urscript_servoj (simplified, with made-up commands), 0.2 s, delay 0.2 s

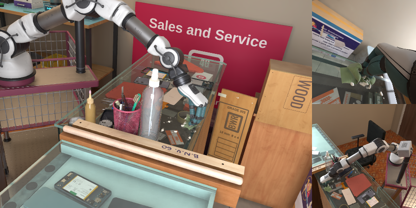R joints -53 55 -19 63 2 25 16, 899 460 916, 8 -3 -100, 87 48 5, 0, tips 13 42 126, 21 51 126, 3 50 127, -13 47 121. Camera 1604 -85 1441, -77 42 -48, 43 90 10
servoj([-0.9280, 0.9662, -0.3326, 1.1041, 0.0329, 0.4363, 0.2778])
rq_move(255)
set_thumb([0.013, 0.042, 0.126])
set_index([0.021, 0.051, 0.126])
set_middle([0.003, 0.050, 0.127])
set_ring([-0.013, 0.047, 0.121])

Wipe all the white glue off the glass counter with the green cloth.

servoj([-0.9024, 0.9599, -0.3164, 1.1082, 0.0335, 0.4334, 0.2559])
set_thumb([0.017, 0.065, 0.117])
set_index([0.020, 0.037, 0.120])
set_middle([0.005, 0.041, 0.123])
